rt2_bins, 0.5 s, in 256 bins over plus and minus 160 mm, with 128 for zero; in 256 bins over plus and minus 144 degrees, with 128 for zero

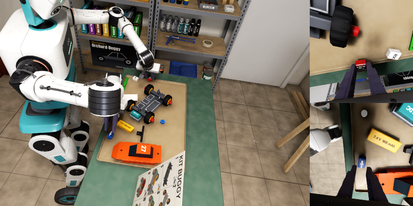R 297 -208 68, -11 -23 -97, 92 -40 0, 26. L 544 186 48, 20 44 -88, -93 36 -3, 27. Base. Camera 334 -836 901, 17 67 -72, 98 -15 9

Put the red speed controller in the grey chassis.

0 128 128 128 128 128 128 204 111 83 173 112 129 167 255 128 128 128
